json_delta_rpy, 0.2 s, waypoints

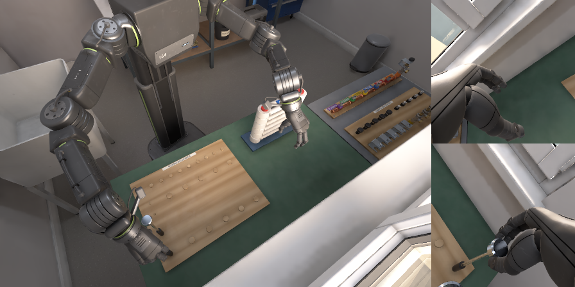R 630 -493 1011, 0 1 -100, 99 11 1, 25, tips 12 18 104, 20 56 106, 5 56 105, -8 34 55, -18 33 50. L 684 37 1054, 0 0 -100, -99 10 0, 62, tips 13 -2 104, 20 -76 106, 5 -76 106, -8 -34 55, -18 -32 50. Base. Camera 782 -441 1642, -37 40 -84, 71 71 2

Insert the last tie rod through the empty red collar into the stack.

{"right": {"position": {"x": 0.1, "y": 0.1, "z": 0.1}, "grip": 0.11, "thumb": {"thumb_x": 1.9, "thumb_y": 14.2, "thumb_z": -3.0}, "index": {"index_x": -1.0, "index_y": -8.0, "index_z": -2.2}, "middle": {"middle_x": 0.0, "middle_y": -7.2, "middle_z": -2.2}, "ring": {"ring_x": 0.0, "ring_y": 0.0, "ring_z": -2.4}, "little": {"little_x": 1.2, "little_y": 0.0, "little_z": -2.4}}, "left": {"position": {"x": 0.1, "y": -0.1, "z": 0.0}, "thumb": {"thumb_x": -0.3, "thumb_y": 0.6, "thumb_z": 0.1}, "index": {"index_x": 0.0, "index_y": -0.2, "index_z": 0.0}, "middle": {"middle_x": 0.0, "middle_y": -0.2, "middle_z": 0.0}, "ring": {"ring_x": 0.0, "ring_y": -0.1, "ring_z": -0.1}, "little": {"little_x": 0.2, "little_y": 0.0, "little_z": 0.1}}, "base": {"forward": 0.0, "left": -0.2, "turn_left": 0.0}}
